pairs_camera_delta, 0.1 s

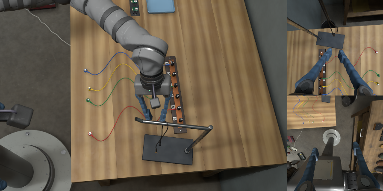R -258 85 514, -7 37 92, 20 91 -35, 124. L 38 69 936, 9 72 69, -99 -1 14, 23. Camera 1022, 7 -38 -92

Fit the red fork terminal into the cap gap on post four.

R: position x=+0 y=+0 z=+0 | L: position x=+12 y=-35 z=+27 rotation rx=+3.5 ry=+6.2 rz=+11.8
